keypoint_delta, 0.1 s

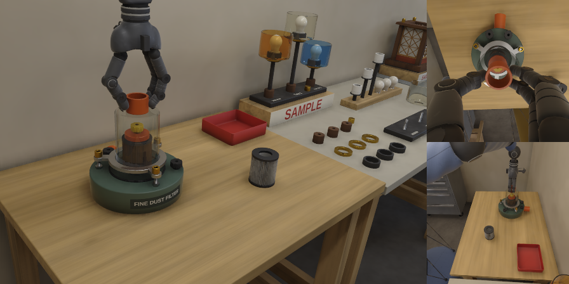R -151 327 890, 1 100 -1, 80 0 59, 42, tips 0 -33 176, 15 32 178, -15 30 177. Camera 1345, 3 43 90, 100 -7 0

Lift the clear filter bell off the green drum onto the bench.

R497496497513499509489499491t500524492i500479494m500483495
